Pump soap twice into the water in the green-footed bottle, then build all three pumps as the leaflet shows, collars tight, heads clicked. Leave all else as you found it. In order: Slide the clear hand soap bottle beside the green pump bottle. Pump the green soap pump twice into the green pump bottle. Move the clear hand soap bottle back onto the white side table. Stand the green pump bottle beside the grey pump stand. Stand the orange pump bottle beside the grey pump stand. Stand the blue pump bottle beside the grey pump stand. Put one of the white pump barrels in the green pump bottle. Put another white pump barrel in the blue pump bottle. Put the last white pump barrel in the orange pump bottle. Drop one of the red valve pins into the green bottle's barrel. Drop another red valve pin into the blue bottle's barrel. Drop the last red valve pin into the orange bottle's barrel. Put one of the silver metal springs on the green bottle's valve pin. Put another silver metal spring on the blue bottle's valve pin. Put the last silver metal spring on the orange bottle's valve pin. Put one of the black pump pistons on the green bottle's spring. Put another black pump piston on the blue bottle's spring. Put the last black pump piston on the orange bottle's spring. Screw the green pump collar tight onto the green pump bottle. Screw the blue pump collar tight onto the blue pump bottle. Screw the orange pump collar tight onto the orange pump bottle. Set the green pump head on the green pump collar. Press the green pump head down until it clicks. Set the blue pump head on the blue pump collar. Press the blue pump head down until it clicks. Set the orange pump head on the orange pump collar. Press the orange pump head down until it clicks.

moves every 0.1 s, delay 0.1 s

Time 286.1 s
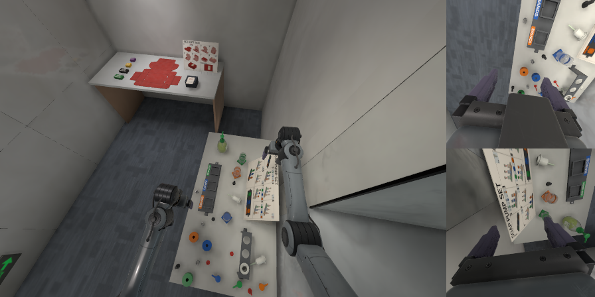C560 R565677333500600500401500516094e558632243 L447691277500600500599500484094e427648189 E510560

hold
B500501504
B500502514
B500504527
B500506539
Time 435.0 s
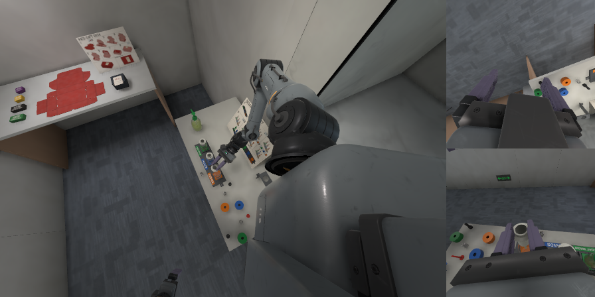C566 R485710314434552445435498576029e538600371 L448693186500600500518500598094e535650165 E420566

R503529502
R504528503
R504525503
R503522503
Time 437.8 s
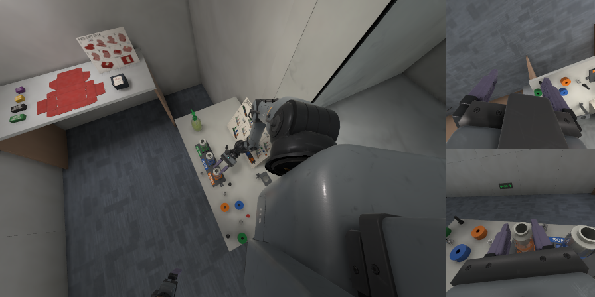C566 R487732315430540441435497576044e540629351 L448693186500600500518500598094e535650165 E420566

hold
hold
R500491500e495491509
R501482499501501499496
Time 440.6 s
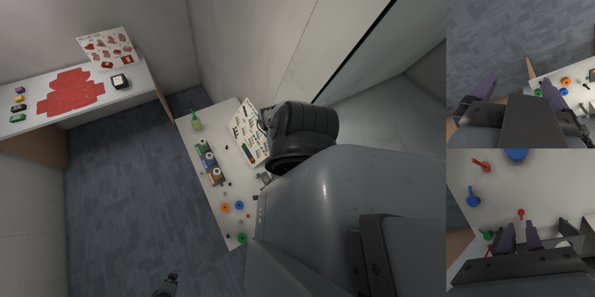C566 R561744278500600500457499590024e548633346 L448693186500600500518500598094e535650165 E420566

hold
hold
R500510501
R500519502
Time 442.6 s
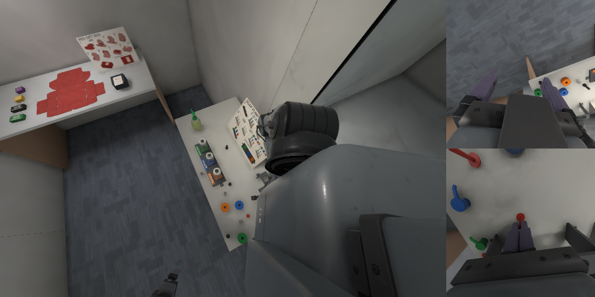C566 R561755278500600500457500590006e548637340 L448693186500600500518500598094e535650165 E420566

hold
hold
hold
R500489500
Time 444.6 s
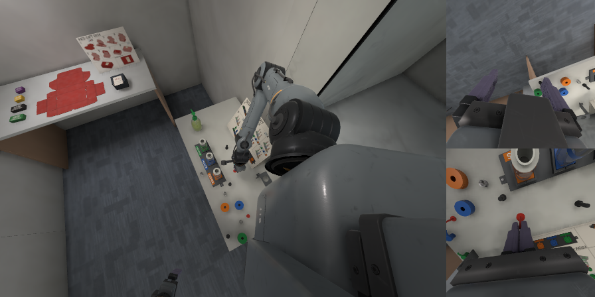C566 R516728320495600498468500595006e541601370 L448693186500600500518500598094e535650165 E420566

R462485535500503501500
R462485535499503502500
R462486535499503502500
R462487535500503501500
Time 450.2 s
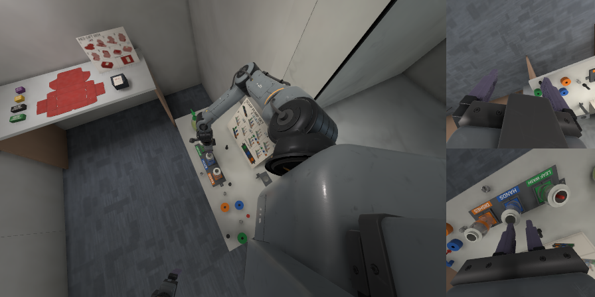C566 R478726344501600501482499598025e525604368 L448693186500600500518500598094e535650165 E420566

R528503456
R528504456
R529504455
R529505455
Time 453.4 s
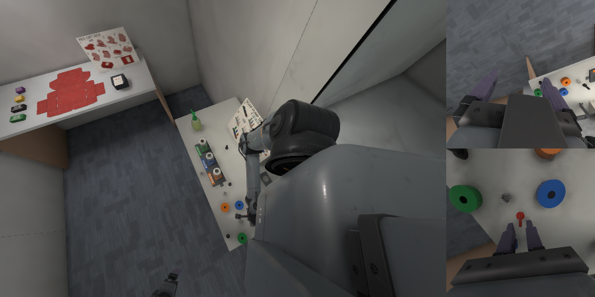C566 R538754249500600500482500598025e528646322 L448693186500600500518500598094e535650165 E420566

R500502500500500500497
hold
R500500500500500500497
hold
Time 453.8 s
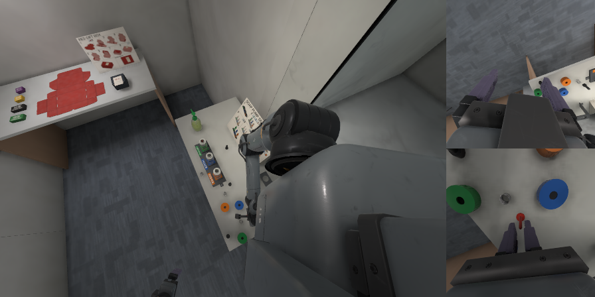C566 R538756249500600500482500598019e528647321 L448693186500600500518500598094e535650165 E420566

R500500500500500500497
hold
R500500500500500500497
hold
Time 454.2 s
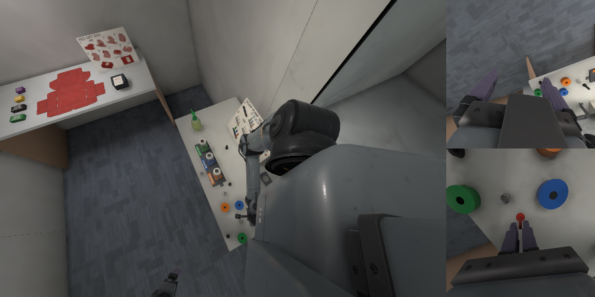C566 R538756249500600500482500598013e528647321 L448693186500600500518500598094e535650165 E420566

R500500500500500500497
hold
hold
hold
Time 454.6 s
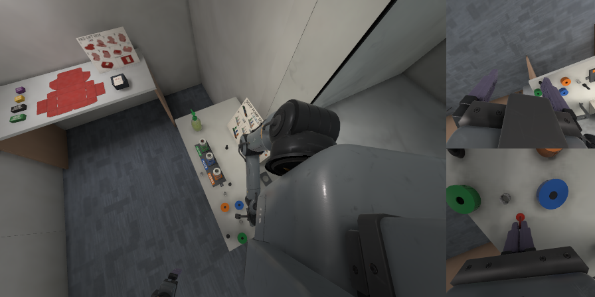C566 R538756249500600500482500598006e528647321 L448693186500600500518500598094e535650165 E420566

hold
hold
R500490500
R499480501
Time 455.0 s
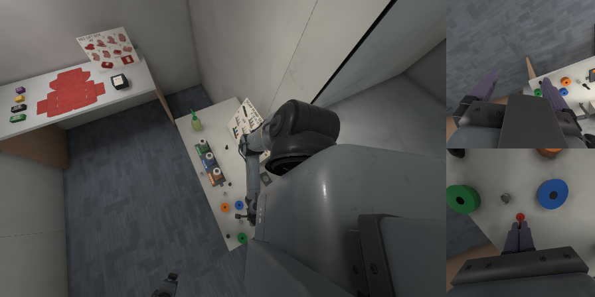C566 R538756249500600500482500598006e528647321 L448693186500600500518500598094e535650165 E420566

R495478507
R492479512
R489483518500500501500
R484486524
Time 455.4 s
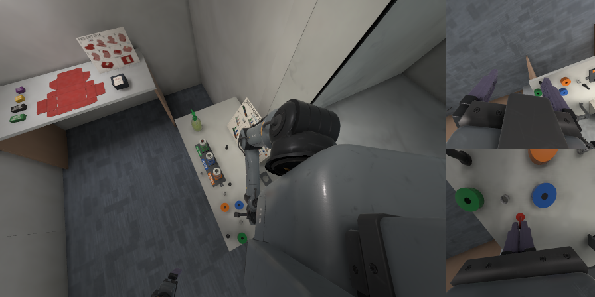C566 R536747252500600500482500598006e528644328 L448693186500600500518500598094e535650165 E420566

R479485531500500501500e501483531
R476483536499500501500
R475482538499500501500
R474481539500500502500
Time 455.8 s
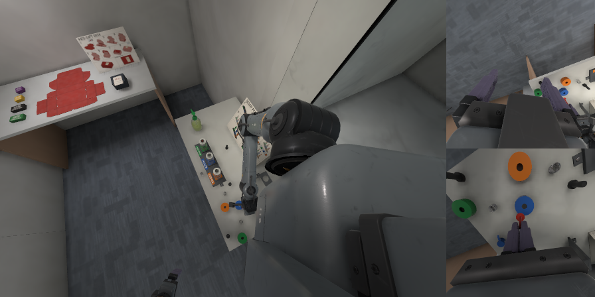C566 R526738267498600499482500598006e528633346 L448693186500600500518500598094e535650165 E420566

R474481539
R475482539500500501500
R474482539500500501500
R474481539500500502500
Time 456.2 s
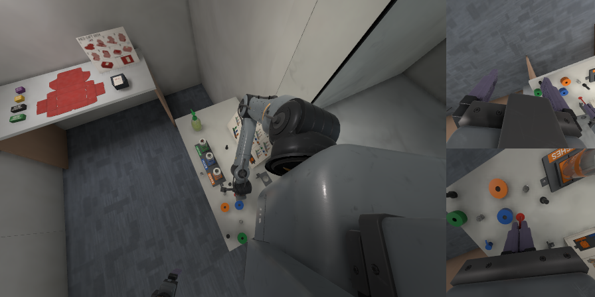C566 R515730285496600499482500598006e528620358 L448693186500600500518500598094e535650165 E420566

R474481538
R474482539500500501500
R473483539499500502500
R474485540
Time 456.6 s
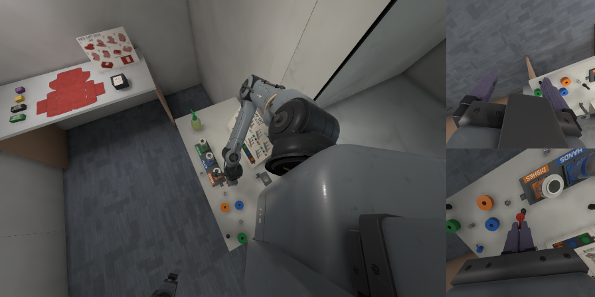C566 R503721302493600499482500598006e530607367 L448693186500600500518500598094e535650165 E420566

R474488540500500501500
R472491541500500501500
R472494542500500502500
R472497542
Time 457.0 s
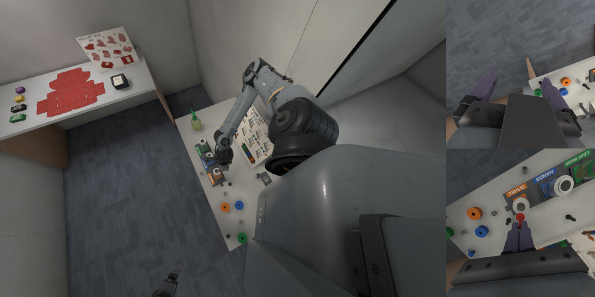C566 R491716320491600498482500598006e532598372 L448693186500600500518500598094e535650165 E420566

R475499538500500501500
R477498534500500502500
R483497526
R487496517
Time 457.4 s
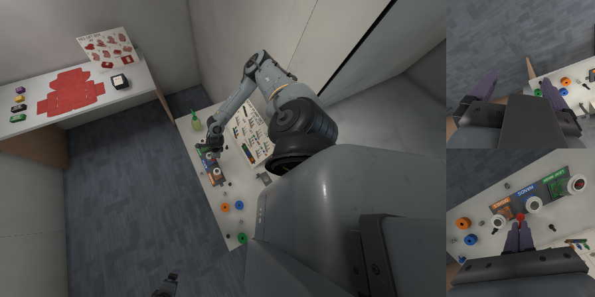C566 R482715335489599498482500598006e532595373 L448693186500600500518500598094e535650165 E420566

R493498508
R499502503
R501504500
hold
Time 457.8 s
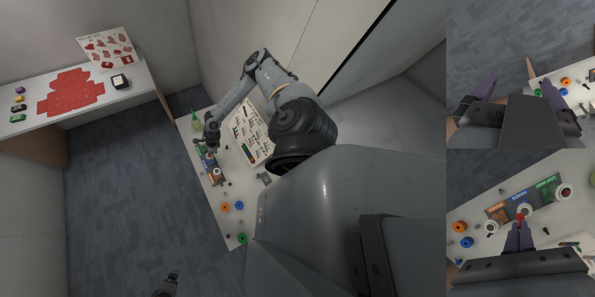C566 R478715340489599498482500598006e532594373 L448693186500600500518500598094e535650165 E420566

R501501500
hold
hold
hold
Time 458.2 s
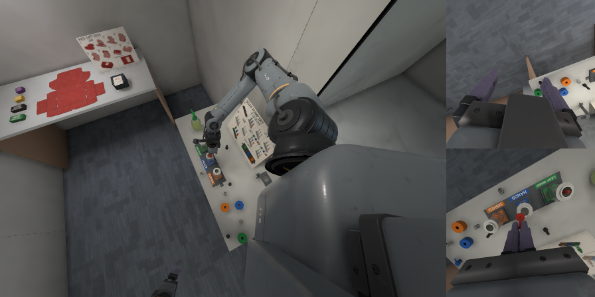C566 R478716340489599498482500598006e532594373 L448693186500600500518500598094e535650165 E420566

R496505504
R493511508
R493511508
R496509505
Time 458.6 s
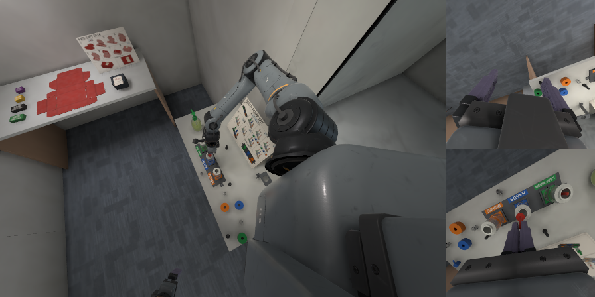C566 R476719342489599498482500598006e530596372 L448693186500600500518500598094e535650165 E420566

R498508502
R500507500
hold
hold
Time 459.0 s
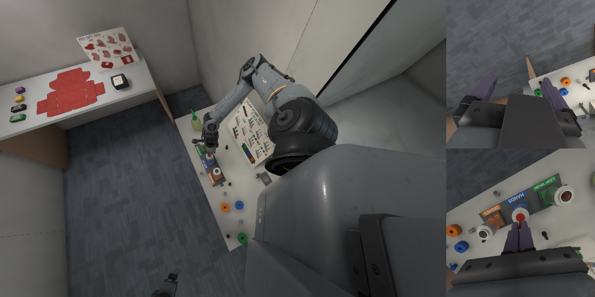C566 R476722343489599498482500598006e529598371 L448693186500600500518500598094e535650165 E420566

R500500500
hold
R500501500
R498507500500500496500
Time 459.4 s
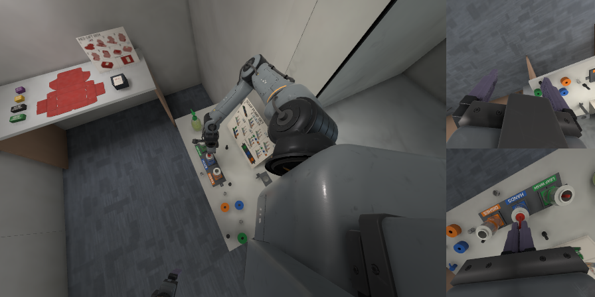C566 R476722343489599498482500598006e529598371 L448693186500600500518500598094e535650165 E420566

R496513499501500492500
R495516498502500492500
R498516499501500494500
R499516501e487510492
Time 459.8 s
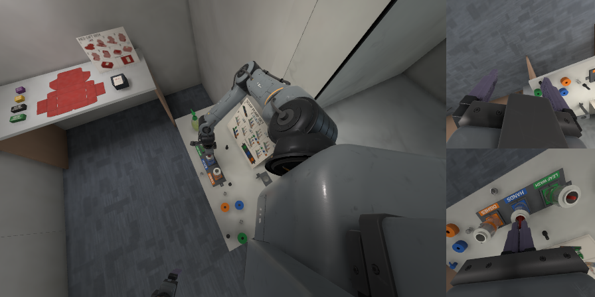C566 R475727343497600499482500598006e523603368 L448693186500600500518500598094e535650165 E420566

R499515501501500499516
R500509500
hold
hold
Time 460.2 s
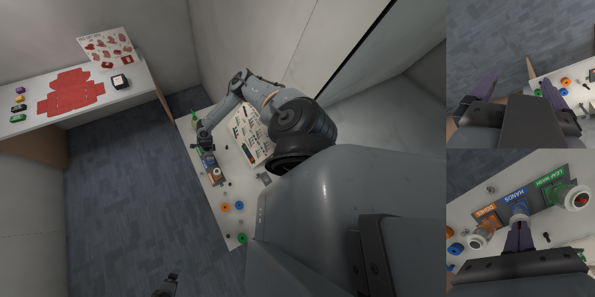C566 R474733343500600500482500598013e519607365 L448693186500600500518500598094e535650165 E420566

hold
hold
hold
hold
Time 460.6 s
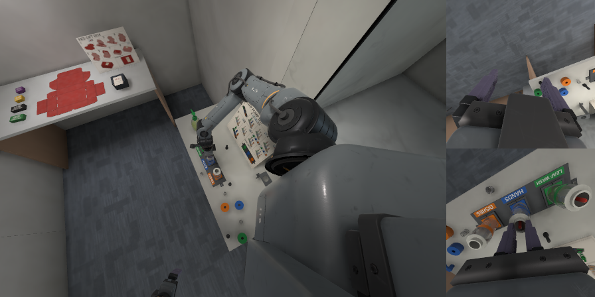C566 R474733343500600500482500598022e519607365 L448693186500600500518500598094e535650165 E420566

R500490499
R502481498500500500503
R508482496500501500500
R515488491
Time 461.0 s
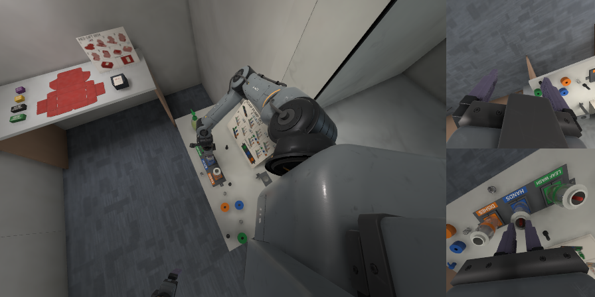C566 R475729343500600500482500598022e521605367 L448693186500600500518500598094e535650165 E420566

R523495485500501500500
R528501481500502500500
R536504477
R541505473499502500500
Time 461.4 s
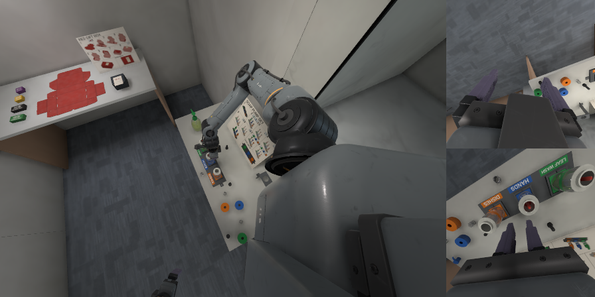C566 R484726337500600500484500599025e526602369 L448693186500600500518500598094e535650165 E420566

R544505472500503500500
R545505471500503500500
R545505470500503500500
R545505471500502500500
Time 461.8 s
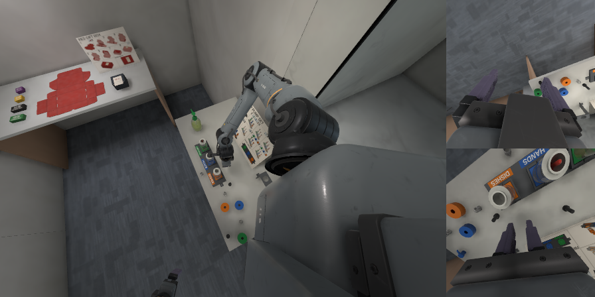C566 R503728324500600500488500599025e533603369 L448693186500600500518500598094e535650165 E420566

R544505471500502500500
R544505471500503500500
R545505470499503500500e509512494
R545505470499502500500
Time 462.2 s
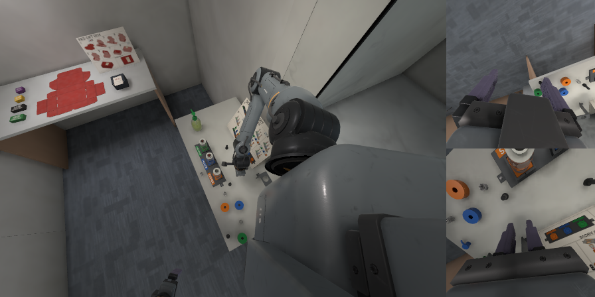C566 R523730311500600501492500600025e539607367 L448693186500600500518500598094e535650165 E420566

R544505472500502500500
R545504471500503500500
R545505471
R545505471500502501500
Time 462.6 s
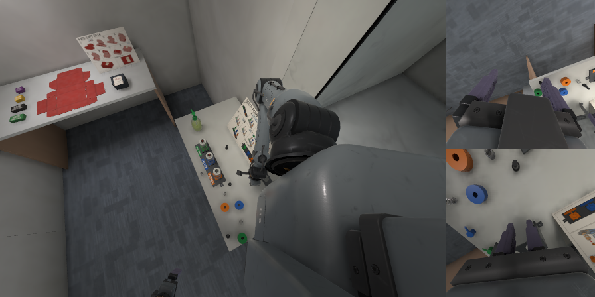C566 R543732298501600500496500600025e543614363 L448693186500600500518500598094e535650165 E420566

R544505471500503501500
R544505471500503500500
R544505471500503500500
R544504471500503500500
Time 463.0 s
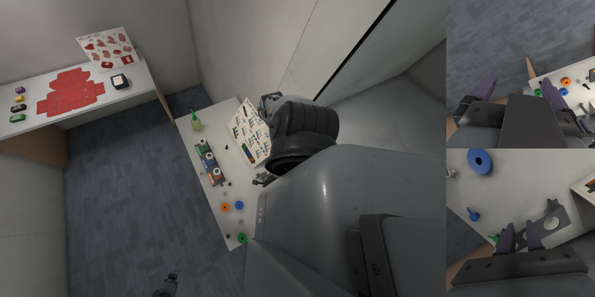C566 R563734285500600500499500600025e549625354 L448693186500600500518500598094e535650165 E420566

R544504471500503500500
R544505471
R544506471500502500500e518520463
R542506472500503500500
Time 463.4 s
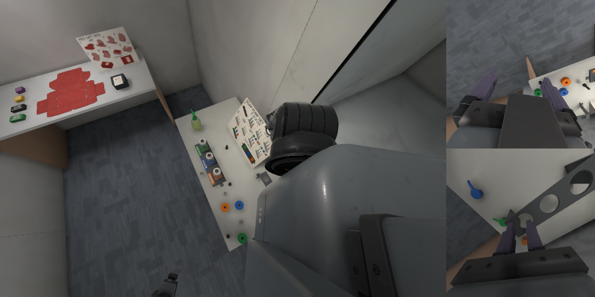C566 R583736272500600500503500600025e557635340 L448693186500600500518500598094e535650165 E420566

R537510475
R534514478500502500500
R525513484
R516508489500501500500
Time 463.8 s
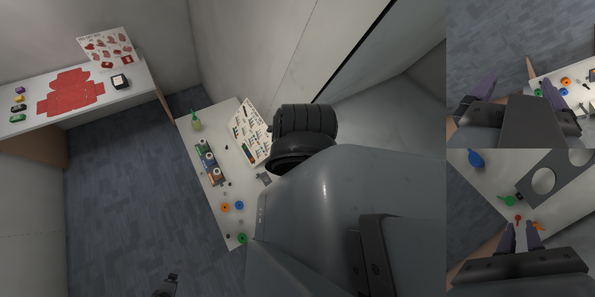C566 R600741260500600500507500600025e566641324 L448693186500600500518500598094e535650165 E420566

R508505495
R504503499
hold
R499501500
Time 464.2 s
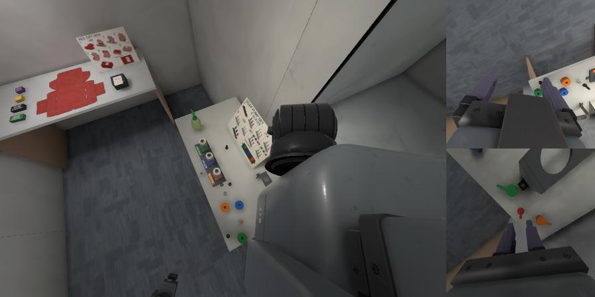C566 R605744257500600500508500600025e569642319 L448693186500600500518500598094e535650165 E420566

hold
hold
R499509500
R499518500
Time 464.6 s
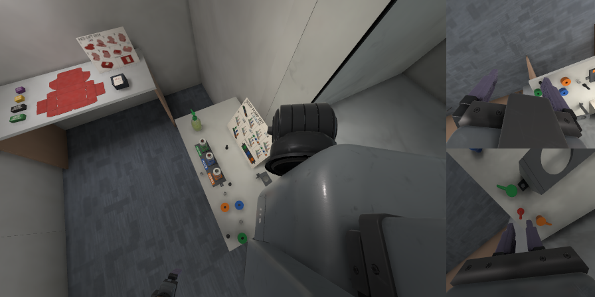C566 R605744257500600500508500600025e569642319 L448693186500600500518500598094e535650165 E420566

R498520500
R499517500500500500497
R500514500
R500511500
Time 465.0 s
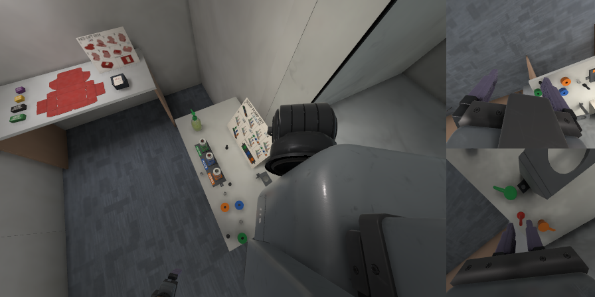C566 R604752257500600500508500600025e570643315 L448693186500600500518500598094e535650165 E420566

R500506501
R500502500500500499497
hold
R500500500500500500497
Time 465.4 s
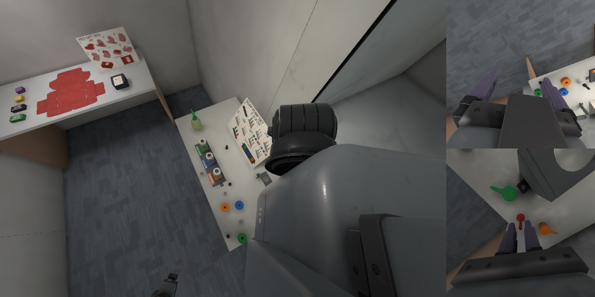C566 R604755257500600500508500600020e570643314 L448693186500600500518500598094e535650165 E420566

hold
R500500500500500500497
hold
R500500500500500500497
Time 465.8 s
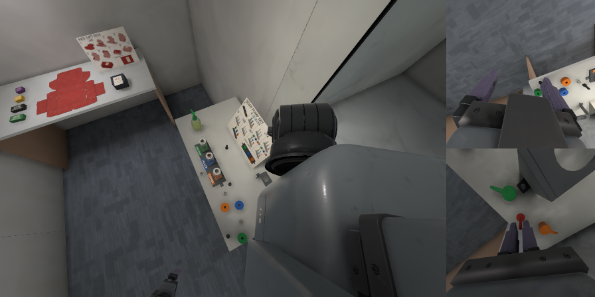C566 R604755257500600500508500600014e570643314 L448693186500600500518500598094e535650165 E420566

hold
R500500500500500500497
hold
R500500500500500500497
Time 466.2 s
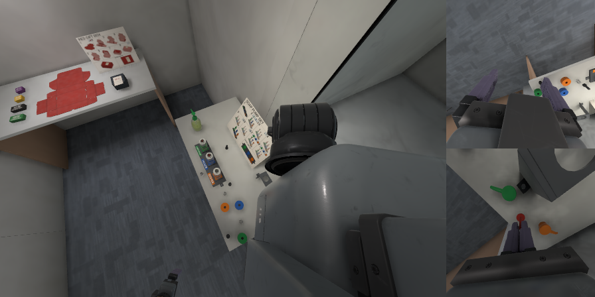C566 R604755257500600500508500600006e570643314 L448693186500600500518500598094e535650165 E420566

hold
hold
R500500500500500500507
hold
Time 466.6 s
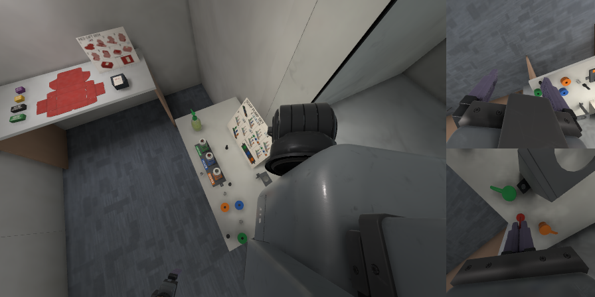C566 R604755257500600500508500600006e570643314 L448693186500600500518500598094e535650165 E420566

hold
hold
hold
R500489500
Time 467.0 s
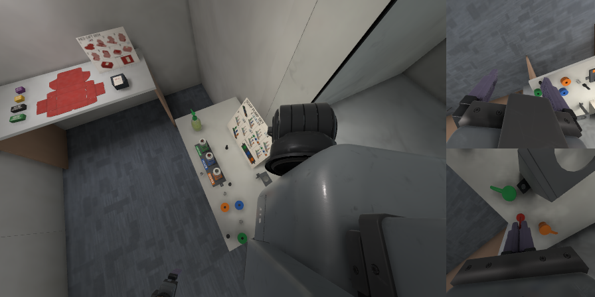C566 R604755257500600500508500600006e570643314 L448693186500600500518500598094e535650165 E420566

R499477500
R495469504
R490464506
R485461509501500501500
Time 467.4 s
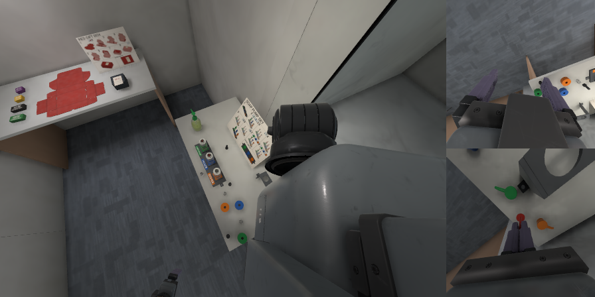C566 R603746258501600500508500600006e569642319 L448693186500600500518500598094e535650165 E420566

R482462511e497491522
R478466514500500501500e499488524
R473472517500500502500e500486526
R467480519e495486526
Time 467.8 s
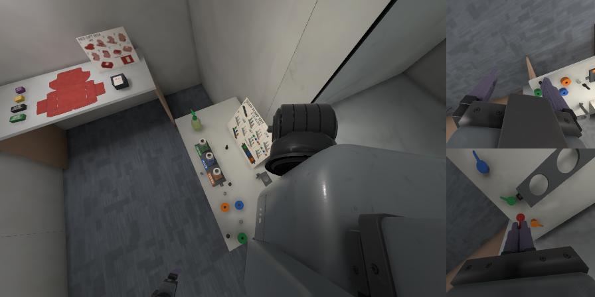C566 R596730262500600500508500600006e566638330 L448693186500600500518500598094e535650165 E420566

R464487521500500502500
R459493523500500502500
R457495525500500502500
R456495526
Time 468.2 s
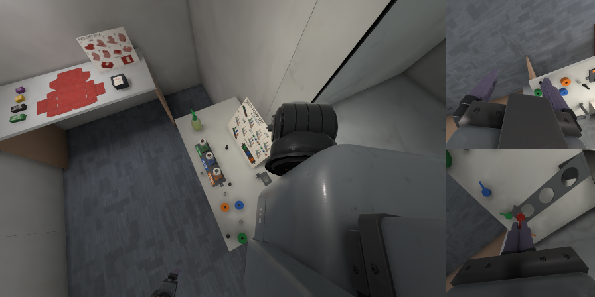C566 R580723272498600500508500600006e561632342 L448693186500600500518500598094e535650165 E420566

R457496526500500501500
R456496526500500502500
R456495525
R456495525500500501500
